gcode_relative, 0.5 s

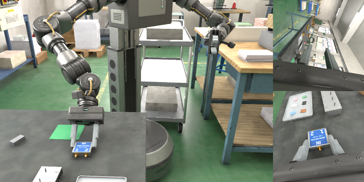R 530 -706 19, 59 -53 -61, -67 -74 0, 54. L 585 -87 236, 54 -84 0, 0 0 100, 36. Camera 1082 -988 468, -67 62 -41, 68 74 0

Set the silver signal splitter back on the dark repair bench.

T1 G91 G1 X0.0 Y-0.2 Z-1.4 A0.0 B-0.2 C-0.1 S76.1
T2 G91 G1 X-0.2 Y0.4 Z0.6
